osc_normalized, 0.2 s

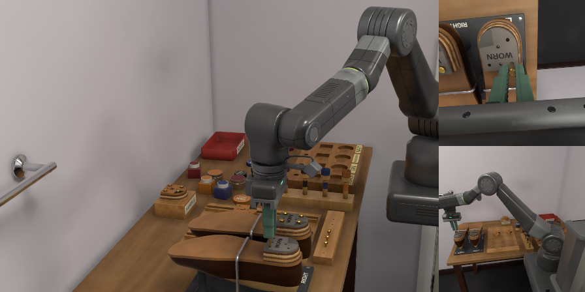R 379 598 197, 0 0 -100, 0 100 0, 9. Base. Camera 128 1652 783, 30 -89 -35, -95 -30 -4

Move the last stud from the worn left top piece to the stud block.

[-0.033, -0.162, 0.119, 0.000, 0.000, 0.000, 1.00, 0.000, 0.000, 0.000]
